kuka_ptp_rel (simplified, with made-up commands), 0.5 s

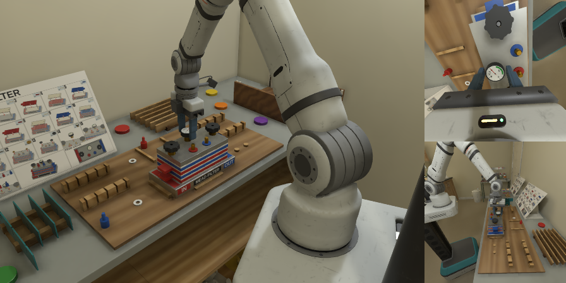R joints 38 39 104 1 37 84, 484 -327 152, 1 0 -100, -85 53 -1, 49. Torso joints 589. Base. Camera 55 580 703, 31 -81 -50, -93 -36 1

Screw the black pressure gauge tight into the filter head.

PTP_REL {A1 0.08, A2 0.01, A3 -0.09, A4 0.12, A5 0.24, A6 -29.43}
GRIP(29.6)
